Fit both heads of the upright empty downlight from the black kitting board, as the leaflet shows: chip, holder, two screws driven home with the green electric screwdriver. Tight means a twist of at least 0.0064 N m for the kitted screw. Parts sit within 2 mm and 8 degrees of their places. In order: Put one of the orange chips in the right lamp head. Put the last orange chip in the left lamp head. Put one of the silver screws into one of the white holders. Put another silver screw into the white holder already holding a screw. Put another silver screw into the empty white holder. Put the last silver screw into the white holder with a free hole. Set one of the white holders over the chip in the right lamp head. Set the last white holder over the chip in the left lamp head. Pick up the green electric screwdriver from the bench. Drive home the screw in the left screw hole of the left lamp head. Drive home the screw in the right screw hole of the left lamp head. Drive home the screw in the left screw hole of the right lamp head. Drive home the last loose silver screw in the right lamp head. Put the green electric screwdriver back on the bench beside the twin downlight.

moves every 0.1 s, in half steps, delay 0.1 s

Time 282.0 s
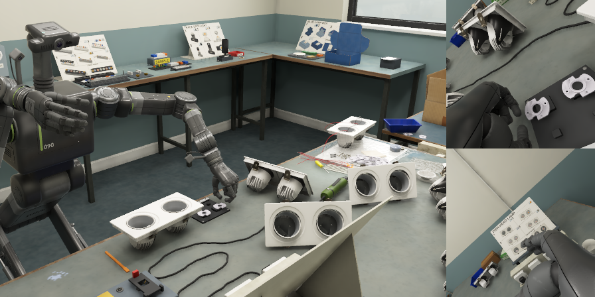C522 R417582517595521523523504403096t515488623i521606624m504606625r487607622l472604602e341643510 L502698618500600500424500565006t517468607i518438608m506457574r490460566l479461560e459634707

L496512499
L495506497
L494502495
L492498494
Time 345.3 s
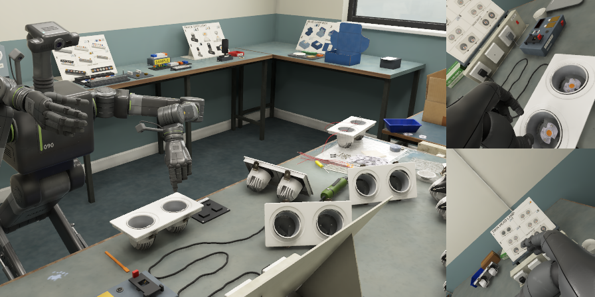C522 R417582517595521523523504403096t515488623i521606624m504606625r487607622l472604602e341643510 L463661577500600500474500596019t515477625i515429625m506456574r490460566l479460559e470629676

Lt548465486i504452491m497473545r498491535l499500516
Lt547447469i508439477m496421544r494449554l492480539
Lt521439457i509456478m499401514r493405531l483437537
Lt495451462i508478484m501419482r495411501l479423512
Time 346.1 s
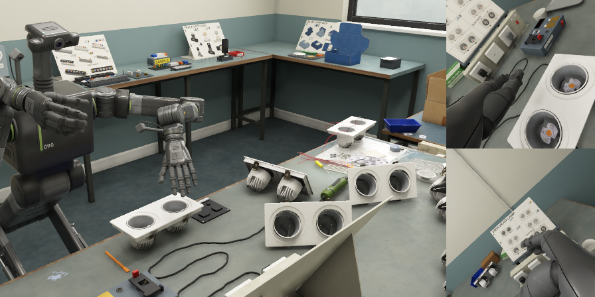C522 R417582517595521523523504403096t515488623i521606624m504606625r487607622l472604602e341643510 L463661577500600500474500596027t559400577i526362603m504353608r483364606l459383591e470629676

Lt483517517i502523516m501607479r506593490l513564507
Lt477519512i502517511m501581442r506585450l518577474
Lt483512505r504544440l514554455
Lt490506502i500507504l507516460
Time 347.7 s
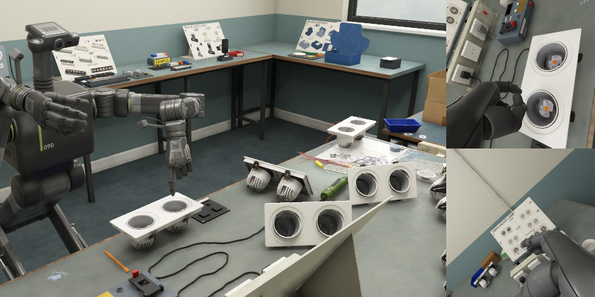C522 R417582517595521523523504403096t515488623i521606624m504606625r487607622l472604602e341643509 L465660584513595528497472596000t533422595i529390622m505459564r490463559l478462555e471623669

L504494520529522491500
L504498520527522492500
L504504518523518493500
L502510514517514495500
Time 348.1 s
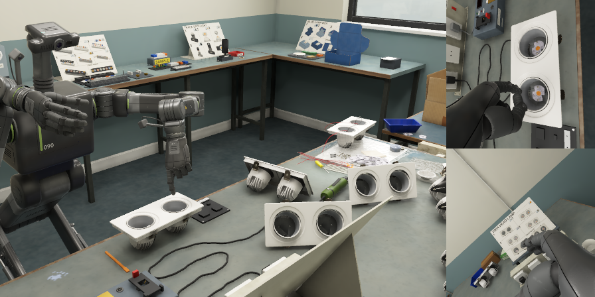C522 R417582517595521523523504403096t515488623i521606624m504606625r487607622l472604602e341643509 L467659588522589541507457590000t533422595i529390622m505459564r490463559l478462555e471620665

L501514508511508496500
L501514504
L499508503
hold
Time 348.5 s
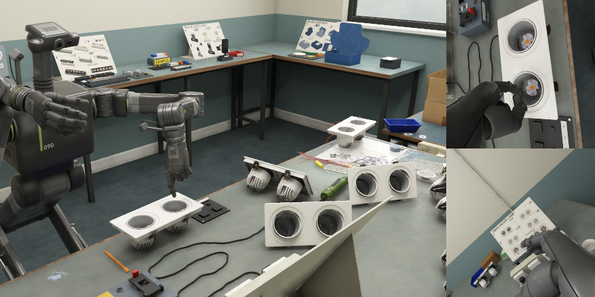C522 R417582517595521523523504403096t515488623i521606624m504606625r487607622l472604602e341643509 L468662589526585546511451586000t533422595i529390622m505459564r490463559l478462555e471621663

hold
hold
L498512501
L500528500
L501544502
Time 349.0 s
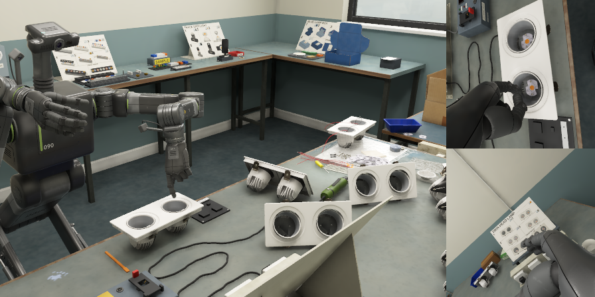C522 R417582517595521523523504403096t515488623i521606624m504606625r487607622l472604602e341643509 L467664589526585545511451586000t533422595i529390622m505459564r490463559l478462555e471622663

L501548502
L498550501
L498546501e499516503
L498536501
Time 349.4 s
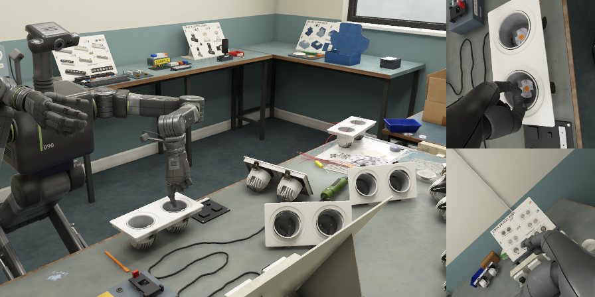C522 R417582517595521523523504403096t515488623i521606624m504606625r487607622l472604602e341643509 L468672589526585546511451586000t533422595i529390622m505459564r490463559l478462555e470626664

L499524503
L499518503
L498512501
L498506501
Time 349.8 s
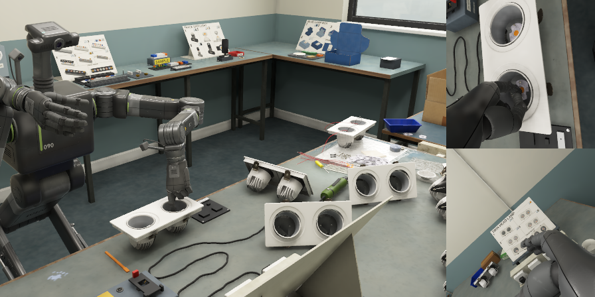C522 R417582517595521523523504403096t515488623i521606624m504606625r487607622l472604602e341643510 L468678589526585546511451586000t533422595i529390622m505459564r490463559l478462555e470628664

hold
hold
L500500500
L500504500
L498506501
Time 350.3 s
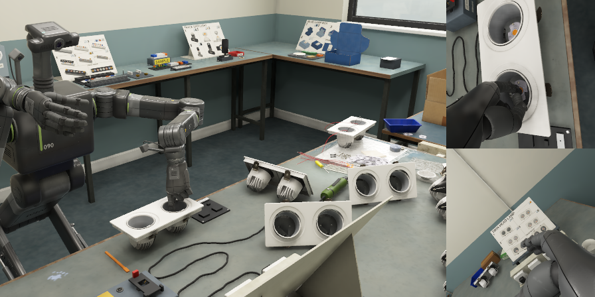C522 R417582517595521523523504403096t515488623i521606624m504606625r487607622l472604602e341643510 L468680589526585545511451586000t533422595i529390622m505459564r490463559l478462555e470628664

L499504503
L499502503
L499502503
L499502503502496499500
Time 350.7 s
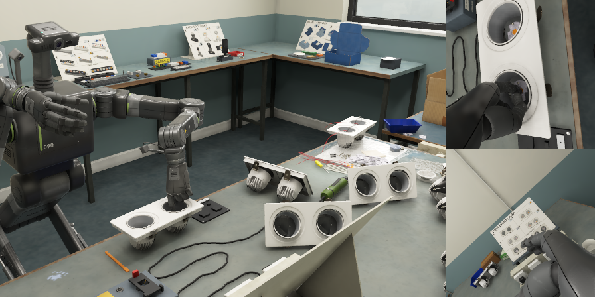C522 R417582517595521523523504403096t515488623i521606624m504606625r487607622l472604602e341643510 L468680589526585545511451587000t533422595i528391622m505459564r490463559l478462555e470629664

L497502503i501499499
L497502503502494499500
L497502503502494499500
L497502503502494499500
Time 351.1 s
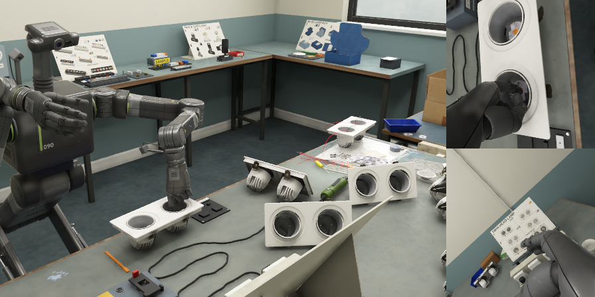C522 R417582517595521523523504403096t515488623i521606624m504606625r487607622l472604602e341643510 L467680589524586546508451587000t533422595i529391621m505459564r490463559l478462555e470629664

L497502503502494499500i500498500
L497502503502494499500
L497502503502494499500
L496502501502494499500
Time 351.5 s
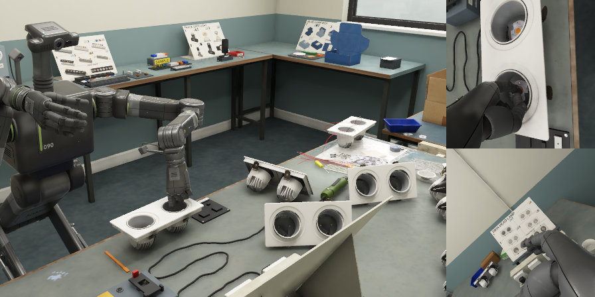C522 R417582517595521523523504403096t515488623i521606624m504606625r487607622l472604602e341643510 L467680589523586546505451587000t533422595i529391622m505459564r490463559l478462555e470629664

L496502501503494501500
L497502503503494501500i500497499
L497502503502494499500
L497502503502494499500
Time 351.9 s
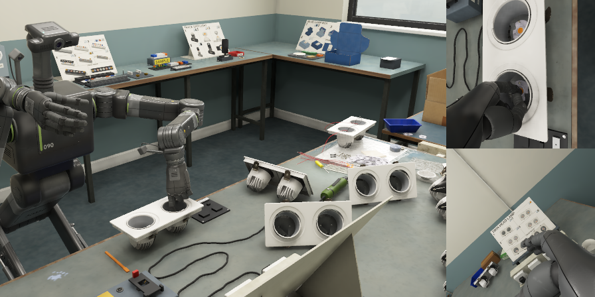C522 R417582517595521523523504403096t515488623i521606624m504606625r487607622l472604602e341643510 L466680589521586548502451587000t533422595i529391622m505459564r490463559l478462555e470629664

L496502501502494499500
L496502501502494499500i500497498
L496502501502494499500
L497502503502494499500
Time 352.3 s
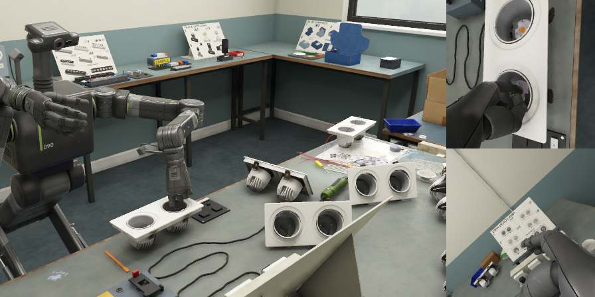C522 R417582517595521523523504403096t515488623i521606624m504606625r487607622l472604602e341643510 L466680589519586548498451587000t533422595i529391621m505459564r490463559l478462555e470629663

L497502503502494499500
L497502503502494499500
Li500497500
L496502501502496499500
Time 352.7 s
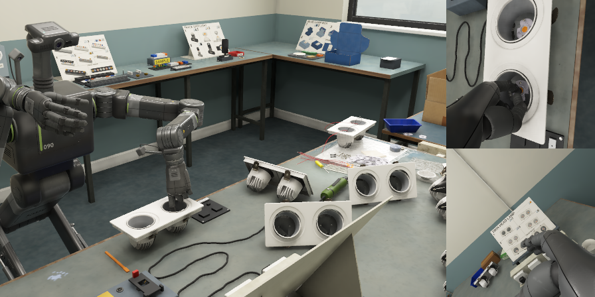C522 R417582517595521523523504403096t515488623i521606624m504606625r487607622l472604602e341643510 L466680589517586549495451587000t533422595i529390621m505459564r490463559l478462555e470629663

L496502501502496499500i499498500
L496502501502496499500
Li500496498
L499498503
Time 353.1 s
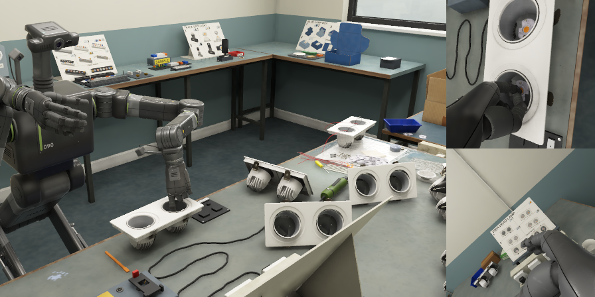C522 R417582517595521523523504403096t515488623i521606624m504606625r487607622l472604602e341643510 L465680589516586549493451587000t533422595i529390622m505459564r490463559l478462555e470629663

L499494503
L499490503i500498499
L498484501
L500470500500506500500i500501500
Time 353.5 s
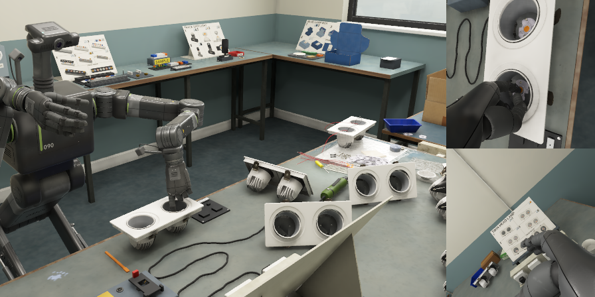C522 R417582517595521523523504403096t515488623i521606624m504606625r487607622l472604602e341643510 L465680590516585550493451587000t533422595i529387620m505459564r490463559l478462555e470629663

L502458499500512500500i500503501
L504446501500518500500
L505440503500522500500e503468501
L507436502500524500500
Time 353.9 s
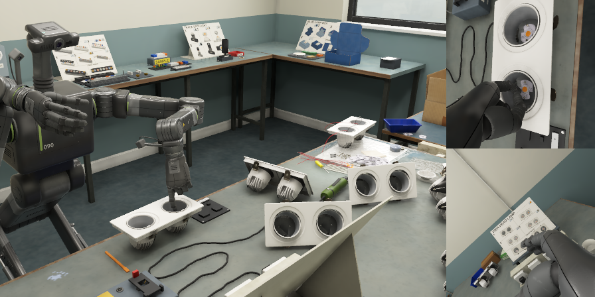C522 R417582517595521523523504403096t515488623i521606624m504606625r487607622l472604602e341643509 L466671589520585548500451587000t533422595i528390621m505459564r490463559l478462555e470624663

L506444500500522500500
L503464501
hold
hold
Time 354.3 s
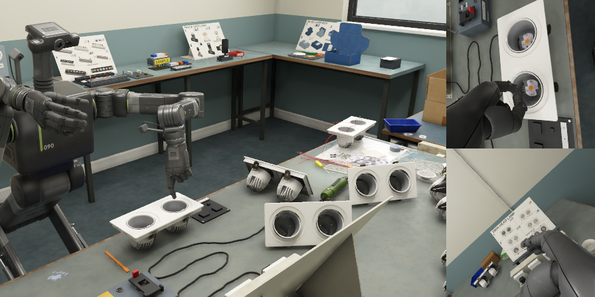C522 R417582517595521523523504403096t515488623i521606624m504606625r487607622l472604602e341643509 L467662589525585545511451586000t533422595i528390621m505459564r490463559l478462555e471621663

hold
L500512500
L500526500
L500542500
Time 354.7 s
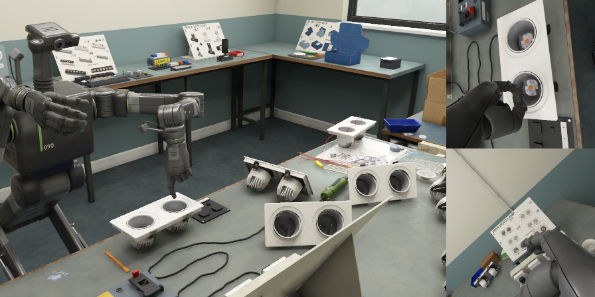C522 R417582517595521523523504403096t515488623i521606624m504606625r487607622l472604602e341643509 L468664589525585546510451586000t533422595i528390621m505459564r490463559l478462555e471621663

L500550500
L500552500
L500548500
L500536500
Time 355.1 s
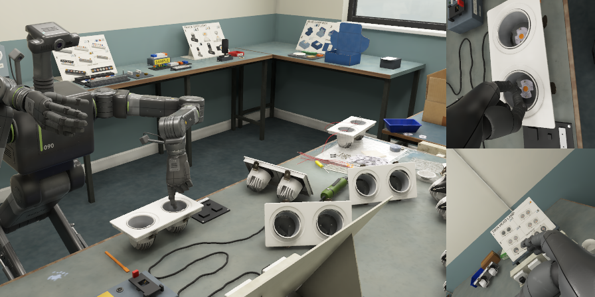C522 R417582517595521523523504403096t515488623i521606624m504606625r487607622l472604602e341643509 L468673589525585546511451586000t533422595i528390621m505459564r490463559l478462555e471625664

L498526501
L498516501
L498512501
L498506501
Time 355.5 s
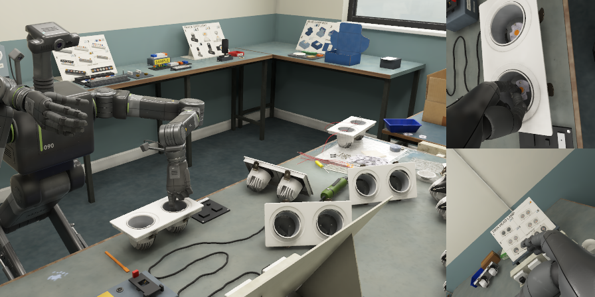C522 R417582517595521523523504403096t515488623i521606624m504606625r487607622l472604602e341643509 L468679589525585546510451586000t533422595i528390621m505459564r490463559l478462555e470629664

hold
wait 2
L501500502
L499502503
L499504503
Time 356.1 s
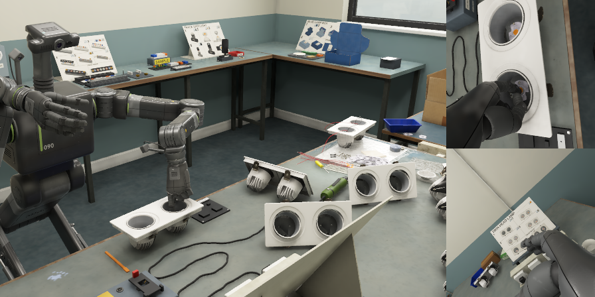C522 R417582517595521523523504403096t515488623i521606624m504606625r487607622l472604602e341643509 L468680589525585546511451586000t533422595i528390621m505459564r490463559l478462555e470629664

L498504501
L498502501500502500500
L500502500500504500500
L501502502502504499500
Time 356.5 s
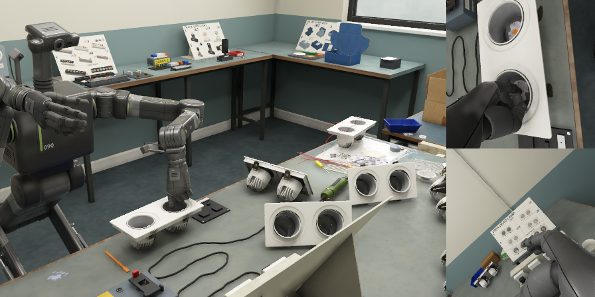C522 R417582517595521523523504403096t515488623i521606624m504606625r487607622l472604602e341643509 L468680589526586545511451587000t533422595i528391621m505459564r490463559l478462555e470629664

L501500502502506499500i501499500
L501500502502506499500
L501502502502506499500
L501502502502506499500
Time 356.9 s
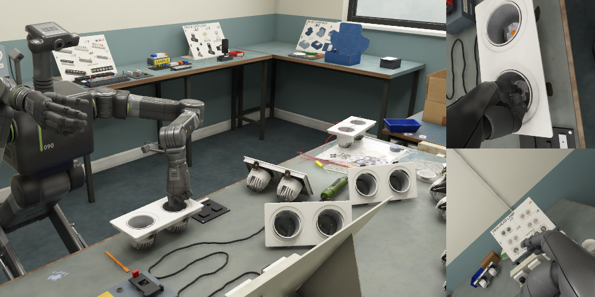C522 R417582517595521523523504403096t515488623i521606624m504606625r487607622l472604602e341643509 L468680589527586544514451586000t533422595i528391622m505459564r490463559l478462555e470629664

L501502502502508499500i501498499
L501502502502508499500
L501502502502506499500
L499502503502506499500
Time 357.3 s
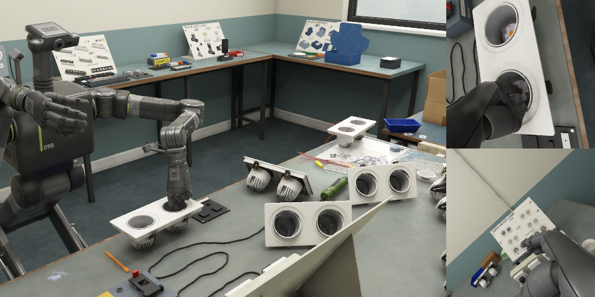C522 R417582517595521523523504403096t515488623i521606624m504606625r487607622l472604602e341643509 L469680588530586543518451585000t533422595i528391621m505459564r490463559l478462555e470629664

L499502503502506499500
L499502503502508499500
L501502502502508499500
L501502502502508499500i502498500
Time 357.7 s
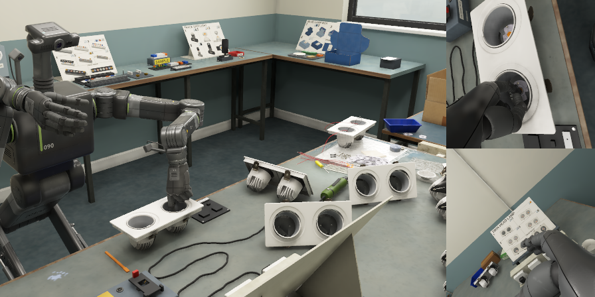C522 R417582517595521523523504403096t515488623i521606624m504606625r487607622l472604602e341643509 L469680588532585541522451585000t533422595i528390621m505459564r490463559l478462555e470629664

L501502502503506501500
L499502503503506501500e500494500
L499502503502506499500
L499502504502508499500i501500499
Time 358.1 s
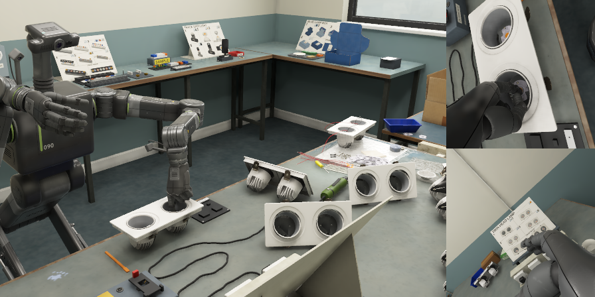C522 R417582517595521523523504403096t515488623i521606624m504606625r487607622l472604602e341643510 L470680588533586540525451584000t533422595i529390622m505459564r490463559l478462555e470628665

L501502502502508499500
Li501499499
hold
L499498503
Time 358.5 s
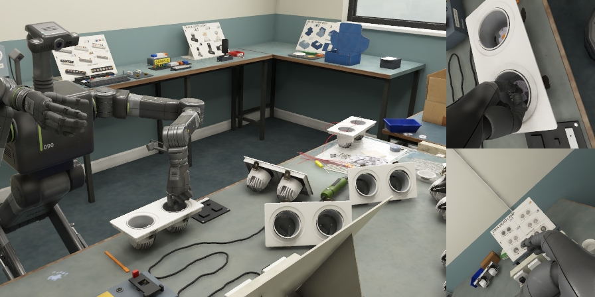C522 R417582517595521523523504403096t515488623i521606624m504606625r487607622l472604602e341643509 L470680588534586539529451583000t533422595i529390621m505459564r490463559l478462555e470629665

L499496503
L499490503
L499484503i500499500
L496470501500494500500i499501500
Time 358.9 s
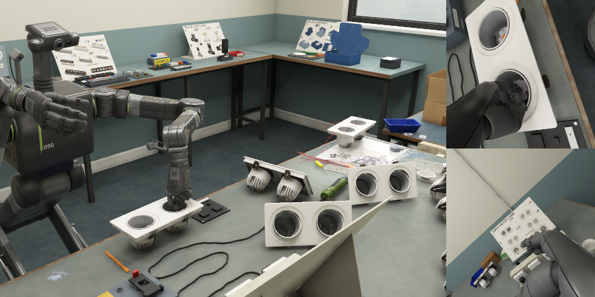C522 R417582517595521523523504403096t515488623i521606624m504606625r487607622l472604602e341643509 L470680588534585539529451582000t533422595i530389621m505459564r490463559l478462555e470628665

L494460502500488500500
L492446502500482500500
L490438503500478500500
L490436503500476500500
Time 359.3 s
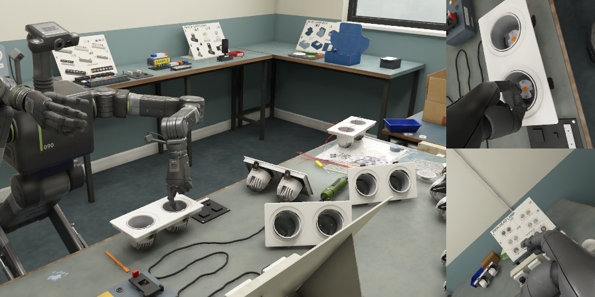C522 R417582517595521523523504403096t515488623i521606624m504606625r487607622l472604602e341643509 L469672589531585542521451584000t533422595i529390621m505459564r490463559l478462555e470626664

L492442502500478500500i500500501
L494464502
hold
Li500501500
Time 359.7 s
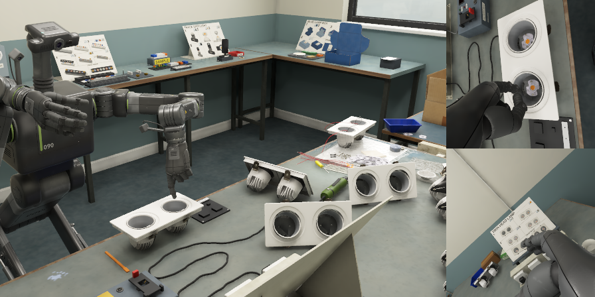C522 R417582517595521523523504403096t515488623i521606624m504606625r487607622l472604602e341643509 L468662589526585545511451586000t533422595i529390622m505459564r490463559l478462555e471621663

hold
hold
L499486503500498500500
L501472502497498499500
L503458501491496499500
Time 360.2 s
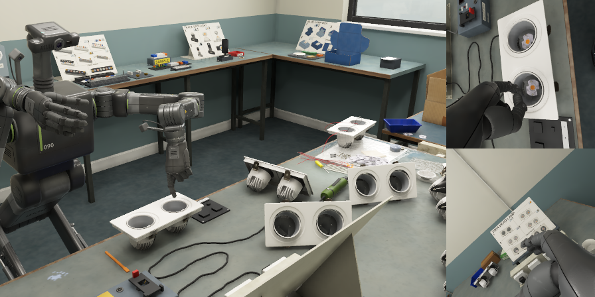C522 R417582517595521523523504403096t515488623i521606624m504606625r487607622l472604602e341643509 L468661589525585546511451586000t533422595i529390621m505459564r490463559l478462555e471621663

L507454502484494497500e500478521
L511458503475490495500e501486535
L513466502468486493500
L516474503465484494500
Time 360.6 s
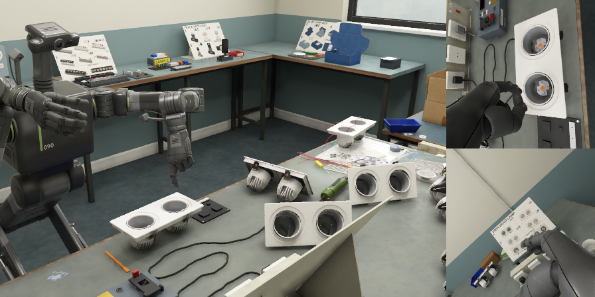C522 R417582517595521523523504403096t515488623i521606624m504606625r487607622l472604602e341643509 L470653589525590536505462592000t533422595i529390621m505459564r490463559l478462555e471617667

L516478503462484493500
L516480503462482493500
L516480503462482493500
L515478501462484493500
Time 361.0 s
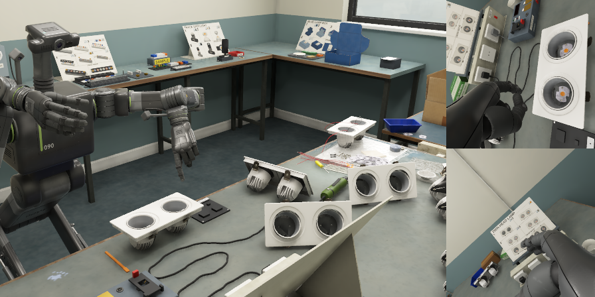C522 R417582517595521523523504403096t515488623i521606624m504606625r487607622l472604602e342643509 L473649588527595513491489599000t533422595i529390621m505459564r490463559l478462555e470620680

L515480501462484493500
L515480501462484493500
L516482503462484493500
L516480503462484493500
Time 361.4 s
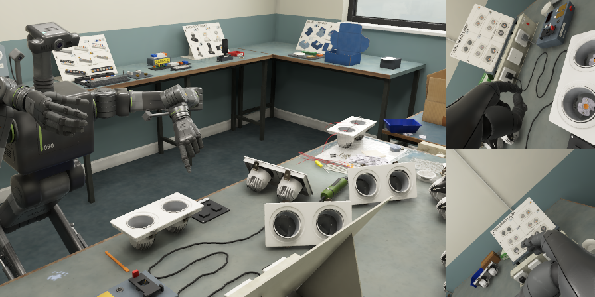C522 R417582517595521523523504403096t515488623i521606624m504606625r487607622l472604602e342643509 L477646587530595494482512598000t533422595i529390621m505459564r490463559l478462555e468622688

L513482502462484493500
L513480502462484493500
L513482502462484493500
L515482501462482493500
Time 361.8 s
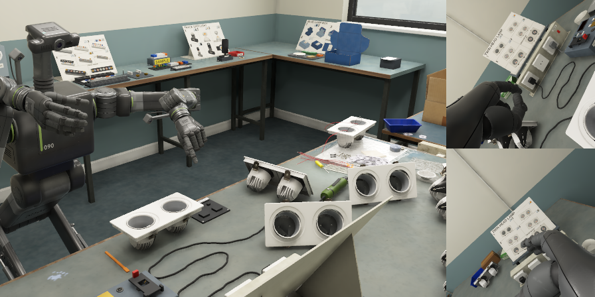C522 R417582517595521523523504403096t515488623i521606624m504606625r487607622l472604602e342643509 L480642587536590474472537589000t533422595i529390621m505459564r490463559l478462555e465625697

L515482500462482493500
L513484500462484493500
L513484500462484493500
L513484500462484493500
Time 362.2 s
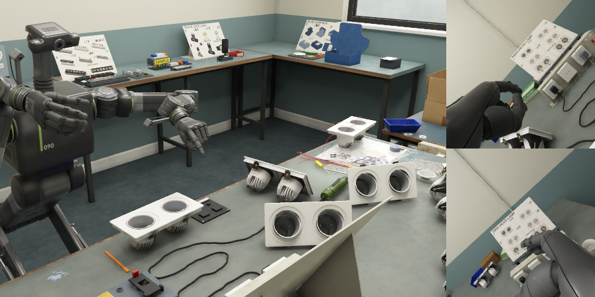C522 R417582517595521523523504403096t515488623i521606624m504606625r487607622l472604602e342643509 L484639586545577455464561570000t533422595i529390621m505459564r490463559l478462555e462630703

L515482500462482493500e494520502
L515484500464484493500
L512484498467486494500
L508488499475488495500
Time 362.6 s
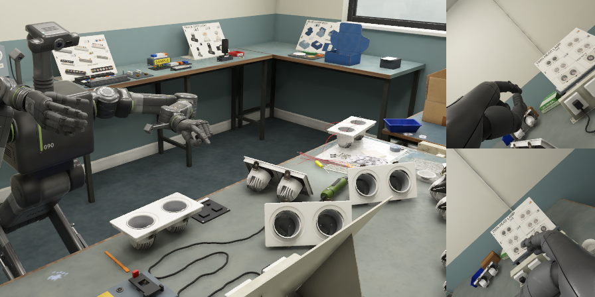C522 R417582517595521523523504403096t515488623i521606624m504606625r487607622l472604602e341643509 L487636586553563443461577550000t533422595i529390621m505459564r490463559l478462555e461635704

L504490499482492495500
L500494500
hold
hold
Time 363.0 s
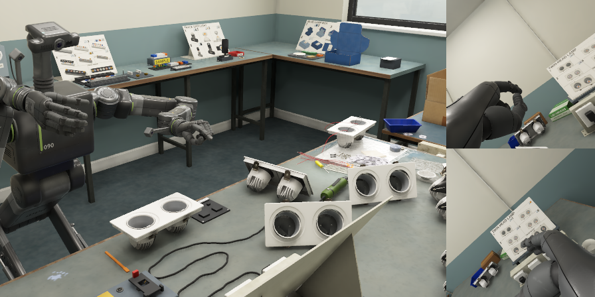C522 R417582517595521523523504403096t515488623i521606624m504606625r487607622l472604602e341643509 L488634586556557440461582542000t533422595i529390621m505459564r490463559l478462555e461637703

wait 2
B500503500
B500509500
B500516500
B501523500
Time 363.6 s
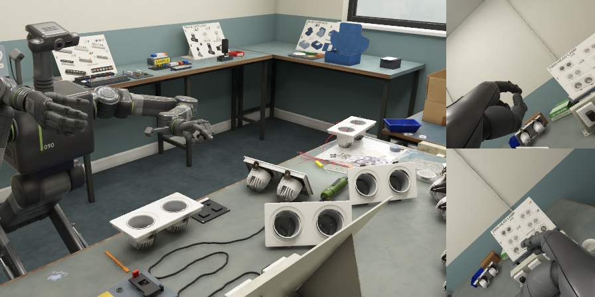C522 R417582517595521523523504403096t515488623i521606624m504606625r487607622l472604602e342643511 L489634586556557441461582542000t533422595i529390621m505459564r490463559l478462555e462637704

B501530499
B501535499
B501541499
B502546500
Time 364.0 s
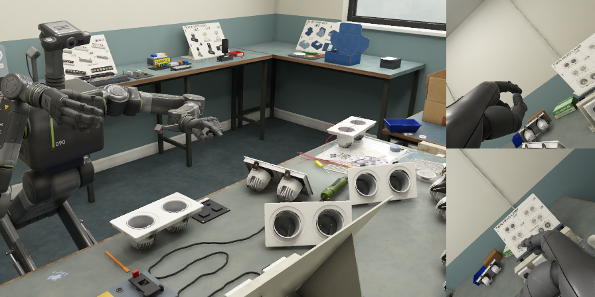C522 R426582526595521523522504403096t515488623i521606624m504606625r487607622l472604602e350643519 L497634594556558440461582542000t533422595i529390621m505459564r490463559l478462555e470637712

B502551500
B502556499
B502559499
B502563499
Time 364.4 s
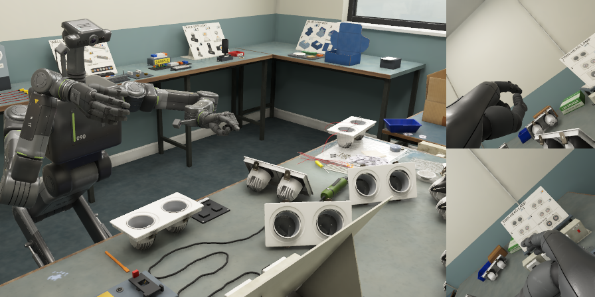C522 R440582541595521523522504403096t515488623i521606624m504606625r487607622l472604602e364643534 L511634609556558440461582542000t533422595i529390621m505459564r490463559l478462555e484637727

B502566499
B502569499
B502570499
L498498501 B502572499
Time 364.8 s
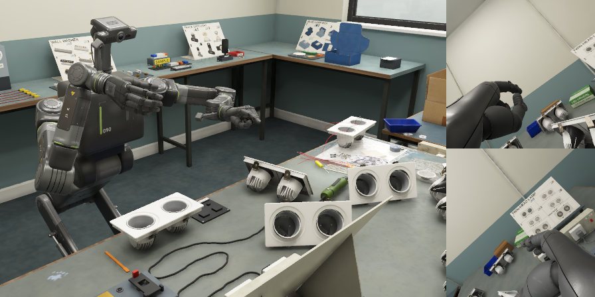C522 R458582560595521522522504403096t515488623i521606624m504606625r487607622l472604602e382643554 L530634629556557440461582542000t533422595i529390621m505459564r490463559l478462555e503637746

B503571499
B503571499
B502570499
B502568499
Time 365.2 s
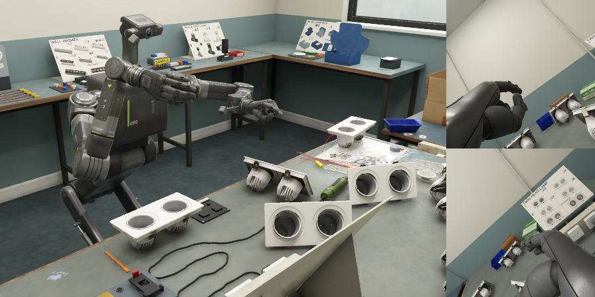C522 R481582584595521522522504402096t515488623i521606624m504606625r487607622l472604602e408643580 L553634652556558440461582542000t533422595i529390621m505459564r490463559l478462555e529637772

B502566499
B502564499
B502560499
B502556500
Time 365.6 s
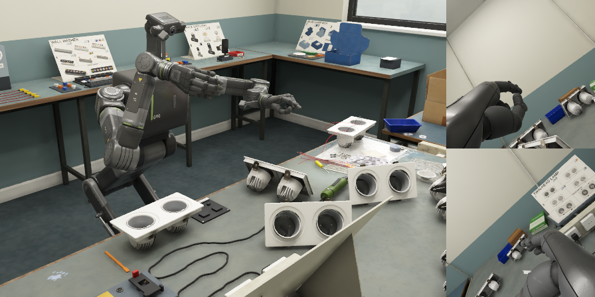C522 R497582602595521522521504402096t515488623i521606624m504606625r487607622l472604602e421643595 L569634669555557440461582542000t533422595i529390621m505459564r490463559l478462555e543637787

B502551500
B501546499
B501542499
B501536499
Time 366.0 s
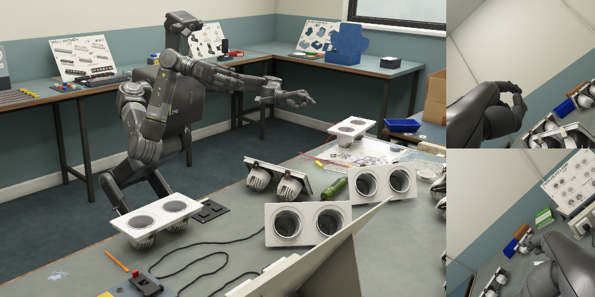C522 R513582617595521522521504402096t515488623i521606624m504606625r487607622l472604602e436643611 L585634685555557440461582542000t533422595i529390621m505459564r490463559l478462555e559637802

B501530500
B501523500
B501517500
B500510500
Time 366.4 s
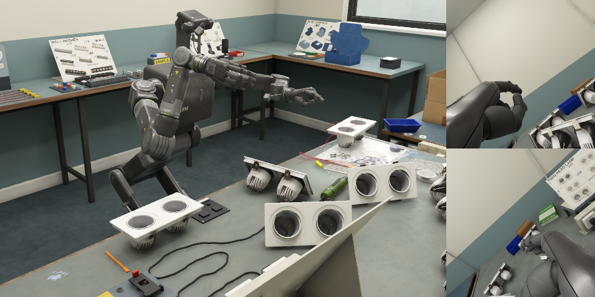C522 R522582627595521521521504402096t515488623i521606624m504606625r487607622l472604602e445643620 L594634694555557439461582542000t533422595i529390621m505459564r490463559l478462555e568637812

hold
hold
hold
hold
